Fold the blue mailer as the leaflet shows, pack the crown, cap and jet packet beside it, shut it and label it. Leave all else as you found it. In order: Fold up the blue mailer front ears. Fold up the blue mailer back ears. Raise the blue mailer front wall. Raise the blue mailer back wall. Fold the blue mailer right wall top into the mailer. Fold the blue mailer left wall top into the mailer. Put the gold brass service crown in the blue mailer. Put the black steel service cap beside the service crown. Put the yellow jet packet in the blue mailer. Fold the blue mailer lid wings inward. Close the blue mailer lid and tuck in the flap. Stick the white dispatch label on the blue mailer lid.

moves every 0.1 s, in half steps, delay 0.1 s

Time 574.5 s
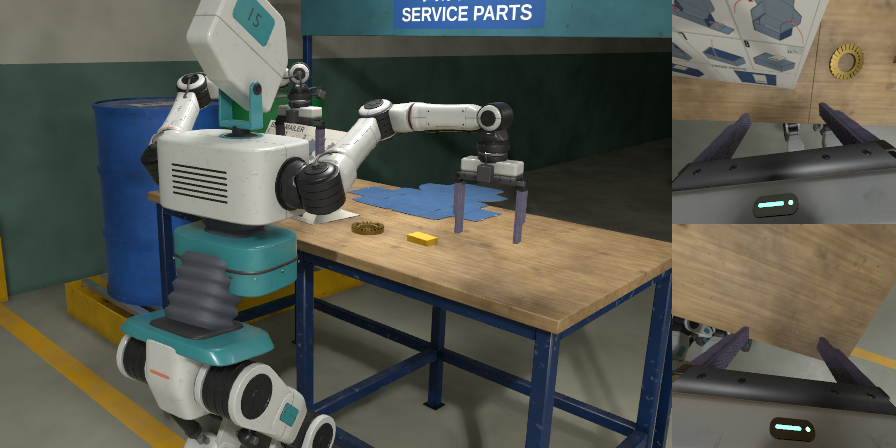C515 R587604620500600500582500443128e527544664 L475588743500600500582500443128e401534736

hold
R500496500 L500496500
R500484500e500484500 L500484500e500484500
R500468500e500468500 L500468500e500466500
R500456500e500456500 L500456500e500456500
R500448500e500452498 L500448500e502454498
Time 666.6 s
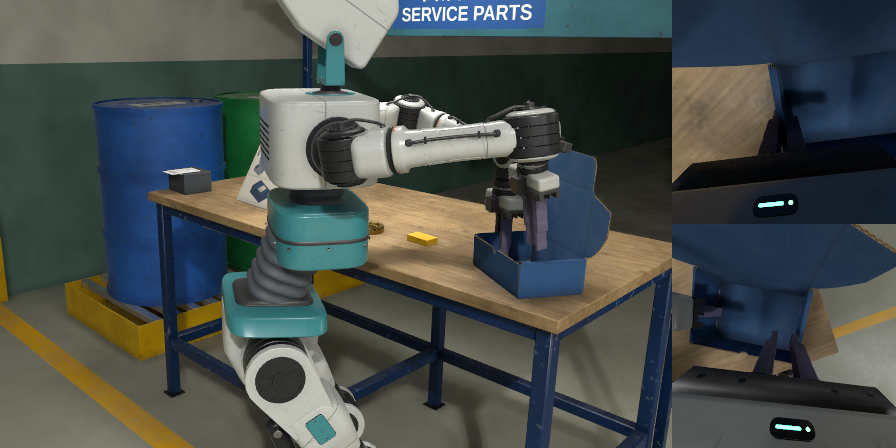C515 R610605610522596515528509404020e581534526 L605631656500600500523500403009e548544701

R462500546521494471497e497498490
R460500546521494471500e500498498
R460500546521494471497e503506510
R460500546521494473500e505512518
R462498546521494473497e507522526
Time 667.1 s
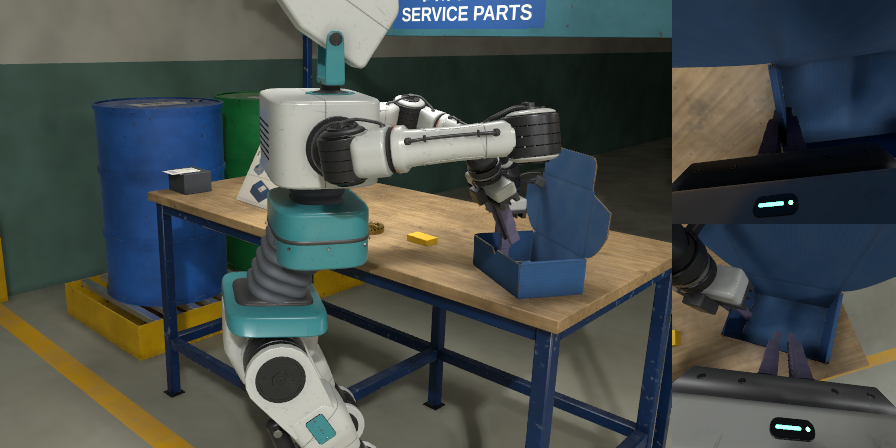C515 R599605622546582534537517409014e582535527 L605631656500600500523500403009e548544700

R462496546521494471500e510530534
R461498550521494471497e512536541
R471500560519494475500e509534560
R484502569513496481497
R502506570507498490500
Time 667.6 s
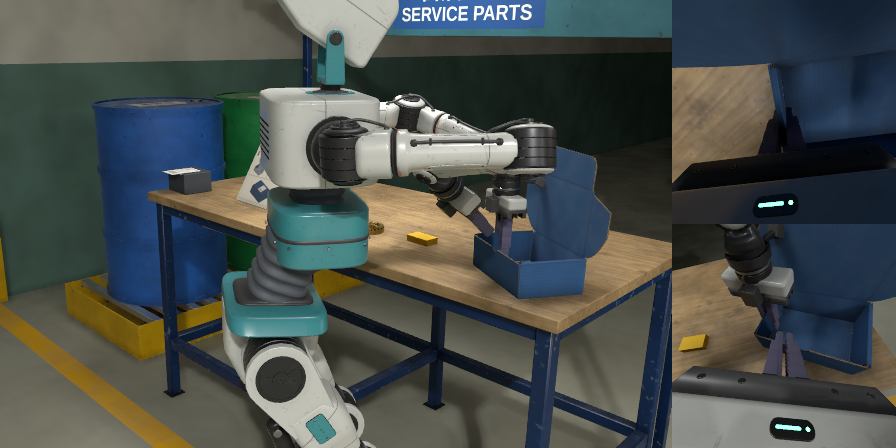C515 R590604637561562549546522414000e584543541 L605631656500600500523500403009e548544700

R512512567
R515514563e497510554
R513516555
R510516534
R505518512
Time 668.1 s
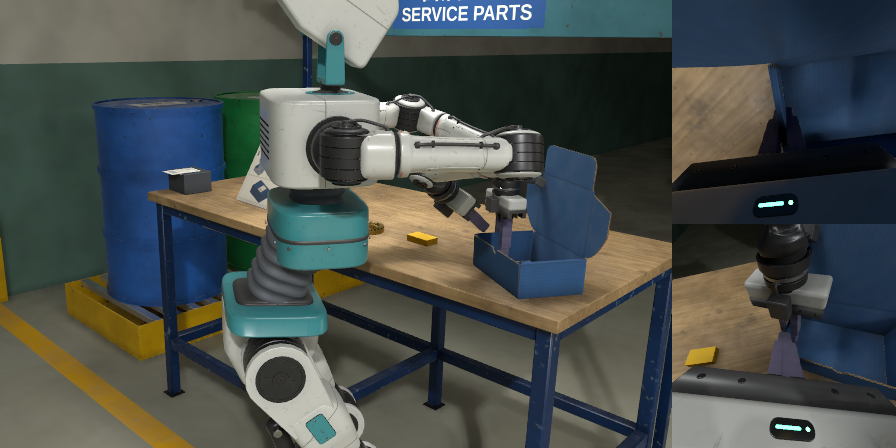C515 R593608653562561550547522415000e583547554 L605631656500600500523500403009e548544700

R502518500
R500520498
R500528498
R498532500
R496534500
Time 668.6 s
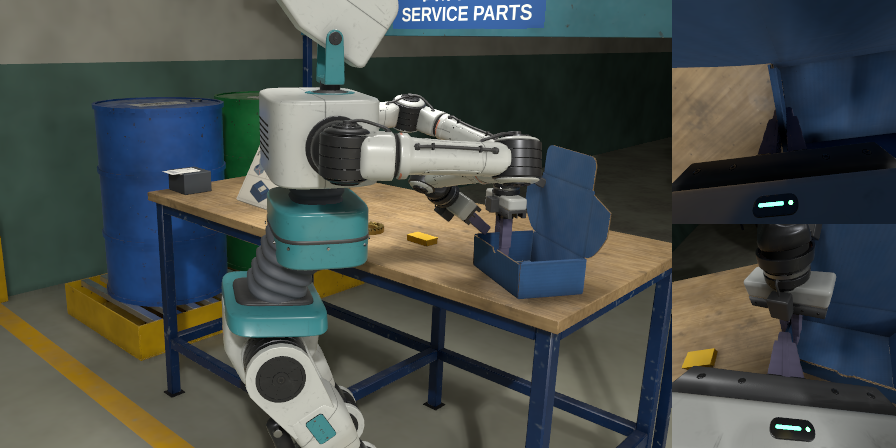C515 R594609653564558551547523415000e583550554 L605631656500600500523500403009e548544700

hold
hold
hold
hold
hold
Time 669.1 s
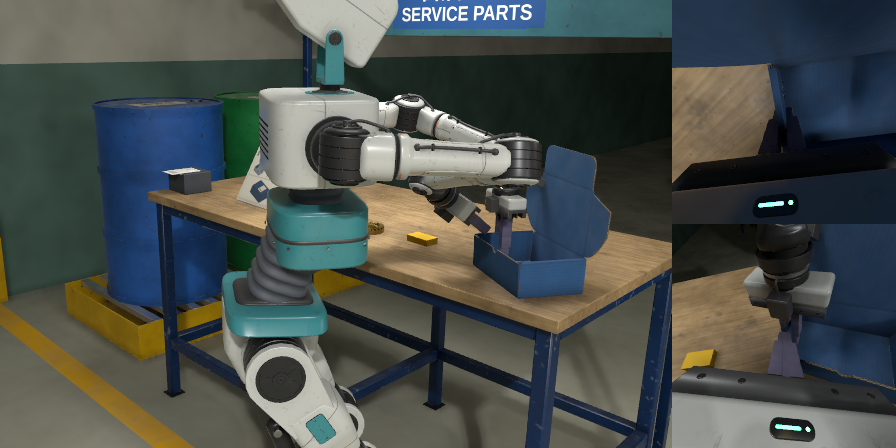C515 R594609653564557551547523415000e583550554 L605631656500600500523500403009e548544701

hold
hold
hold
hold
hold
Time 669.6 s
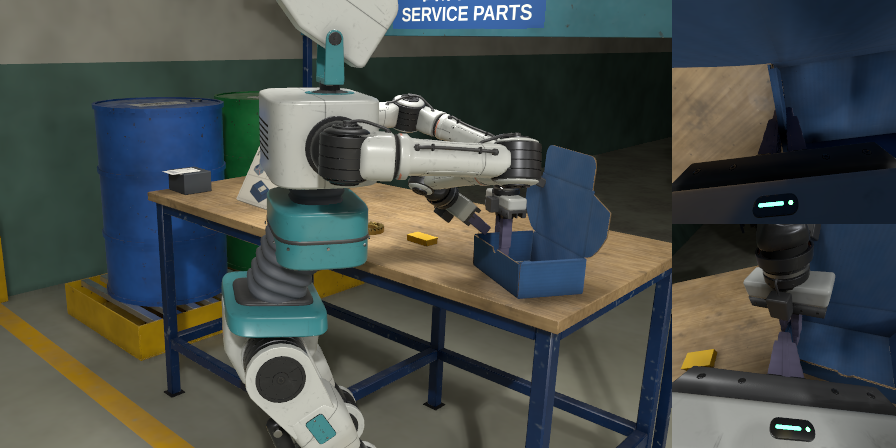C515 R594609653564557551547523415000e583550554 L605631656500600500523500403009e548544701

hold
L498514498500500502509
hold
L498512498
hold
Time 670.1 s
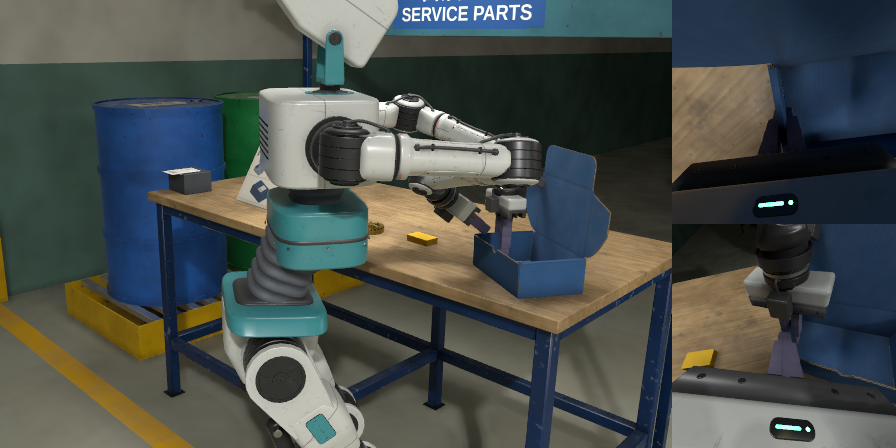C515 R593609653564557551547523415000e583550554 L605631656500600500523500403009e548544701

hold
hold
hold
hold
R496534498
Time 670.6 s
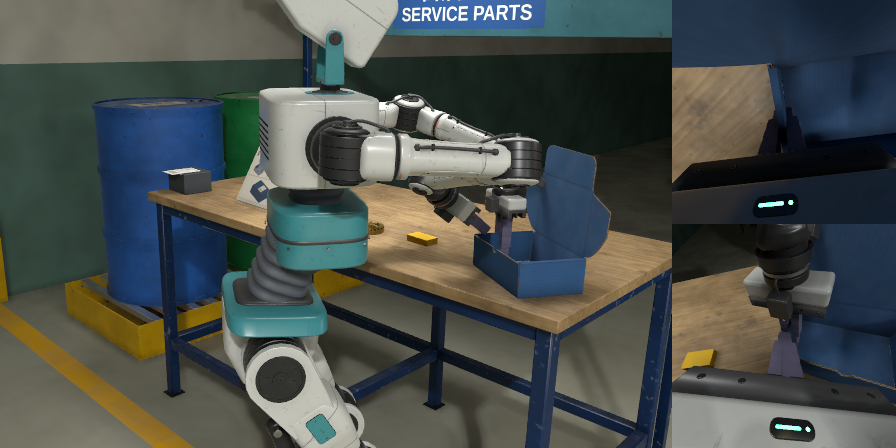C515 R593609653564557551547523415000e583550554 L605631656500600500523500403009e548544701

R496536498
R496538500
R496540500
R494542500 L498512496
R494544498
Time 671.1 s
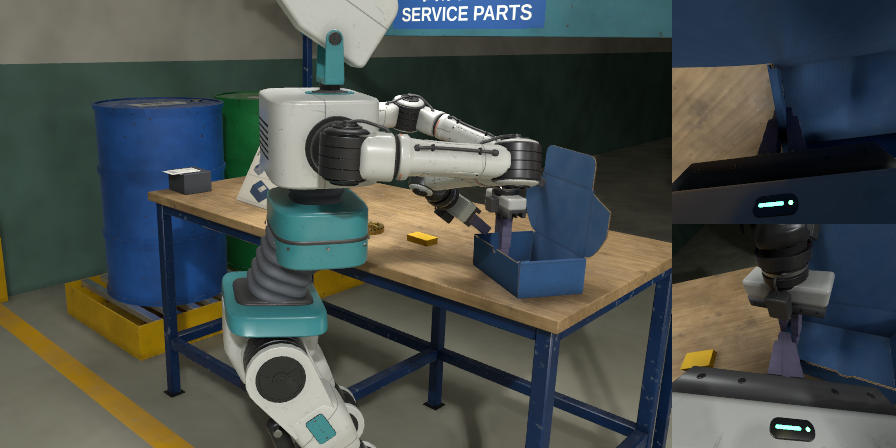C515 R594609653564557551547523415000e583551554 L605631656500600500523500403010e548544701

hold
hold
hold
R494528500e500494504 L498508496500500502510
R494514500e500486504 L498504496500500502517
